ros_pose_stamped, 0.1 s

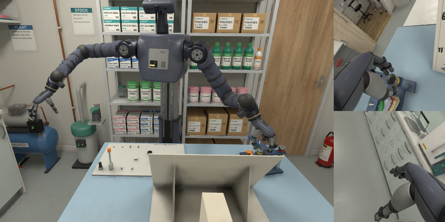R 475 -541 185, 0 0 -100, 91 -42 0, 96, tips 15 -12 123, 21 106 124, 4 106 125, -13 107 122, -28 104 102. L 362 585 141, 1 0 -100, -32 -95 0, 33, tips 15 -23 124, 24 -71 126, 6 -71 125, -10 -40 66, -21 -39 59. Base. Camera 1217 436 615, -88 -30 -37, -33 94 1
right_pose: {position: {x: 0.4748, y: -0.5412, z: 0.1854}, orientation: {x: 0.844, y: 0.537, z: 0.000, w: 0.002}}
right_gripper: {position: 0.0960}
right_thumb: {thumb_x: 0.0150, thumb_y: -0.0120, thumb_z: 0.1231}
right_index: {index_x: 0.0211, index_y: 0.1057, index_z: 0.1242}
right_middle: {middle_x: 0.0040, middle_y: 0.1062, middle_z: 0.1253}
right_ring: {ring_x: -0.0125, ring_y: 0.1067, ring_z: 0.1216}
right_little: {little_x: -0.0282, little_y: 0.1044, little_z: 0.1022}
left_pose: {position: {x: 0.3618, y: 0.5852, z: 0.1408}, orientation: {x: 0.986, y: -0.164, z: 0.007, w: 0.001}}
left_gripper: {position: 0.0332}
left_thumb: {thumb_x: 0.0150, thumb_y: -0.0226, thumb_z: 0.1244}
left_index: {index_x: 0.0239, index_y: -0.0707, index_z: 0.1257}
left_middle: {middle_x: 0.0058, middle_y: -0.0710, middle_z: 0.1254}
left_ring: {ring_x: -0.0101, ring_y: -0.0403, ring_z: 0.0661}
left_little: {little_x: -0.0212, little_y: -0.0393, little_z: 0.0593}
base: {forward: 0.0000, left: 0.0000, turn_left: 0.000}

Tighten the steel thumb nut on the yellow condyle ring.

right_pose: {position: {x: 0.4749, y: -0.5408, z: 0.1853}, orientation: {x: 0.844, y: 0.537, z: 0.000, w: 0.001}}
right_thumb: {thumb_x: 0.0149, thumb_y: -0.0119, thumb_z: 0.1231}
left_pose: {position: {x: 0.3622, y: 0.5831, z: 0.1397}, orientation: {x: 1.000, y: 0.001, z: -0.002, w: -0.001}}
left_gripper: {position: 0.0334}
left_thumb: {thumb_x: 0.0152, thumb_y: -0.0229, thumb_z: 0.1244}
left_index: {index_x: 0.0239, index_y: -0.0706, index_z: 0.1258}
left_middle: {middle_x: 0.0058, middle_y: -0.0710, middle_z: 0.1253}
left_ring: {ring_x: -0.0101, ring_y: -0.0401, ring_z: 0.0653}
left_little: {little_x: -0.0214, little_y: -0.0386, little_z: 0.0597}
base: {forward: 0.0000, left: 0.0000, turn_left: -0.001}
